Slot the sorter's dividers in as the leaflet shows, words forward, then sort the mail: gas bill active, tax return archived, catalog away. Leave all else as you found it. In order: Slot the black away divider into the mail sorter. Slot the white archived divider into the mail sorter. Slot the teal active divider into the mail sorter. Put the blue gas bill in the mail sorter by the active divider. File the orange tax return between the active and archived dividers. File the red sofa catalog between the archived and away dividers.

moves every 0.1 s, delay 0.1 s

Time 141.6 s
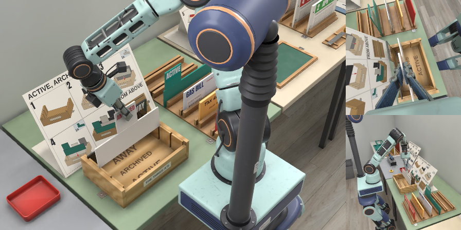C543 R461755527535590527572492431004e512652529

R502501498501501501500
hold
hold
R502510498501500501500
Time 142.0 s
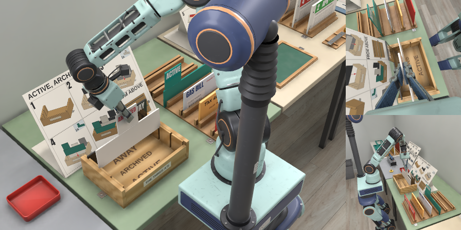C543 R462756526534590528572495431004e512651528

R503521497503500502500
R503527497502500502500e492513510
R502528499501500501500e491518516
R501524500500500501500e491516514
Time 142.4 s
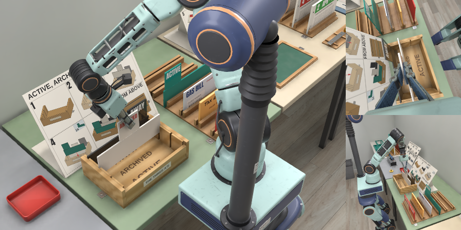C543 R463764525532590531572499430004e510654530

R500518500500500500524e493515512
R500510500500500500500e497510508
Re500504503
hold
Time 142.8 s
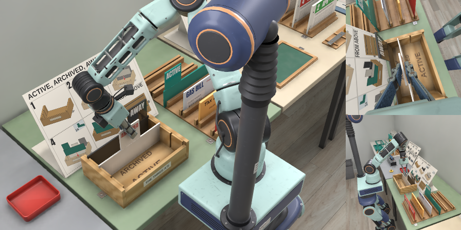C543 R463772525531590531572499430018e507660535

hold
hold
hold
hold
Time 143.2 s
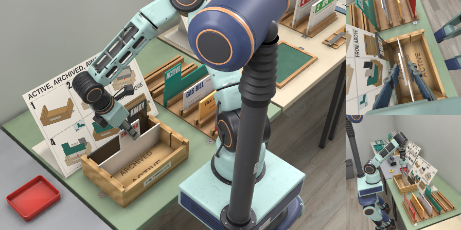C543 R463772525531590531572499430030e507660535

R500488500
R501474500
R505463504
R510458509
